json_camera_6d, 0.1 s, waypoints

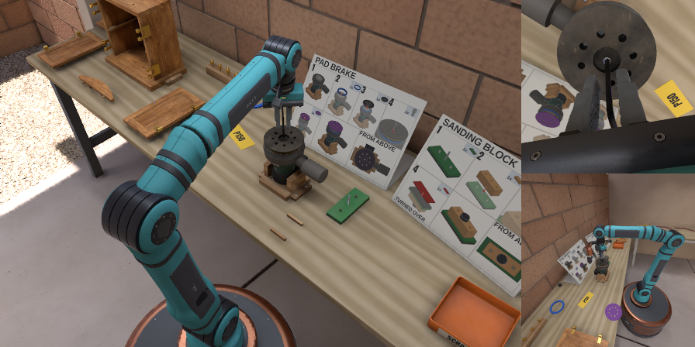R 65 -147 1311, 5 70 72, -100 6 2, 19. Base. Camera 1084, -5 -70 -71
{"arm": {"position": [0.065, -0.147, 1.311], "rotation": [0.029, 0.715, -0.699, -0.998, 0.057, 0.017], "gripper": 0.019}, "base": [0.000, 0.000, 0.000]}

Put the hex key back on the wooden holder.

{"arm": {"position": [0.065, -0.148, 1.310], "rotation": [0.025, 0.714, -0.700, -0.998, 0.052, 0.017], "gripper": 0.019}, "base": [0.000, 0.000, 0.000]}
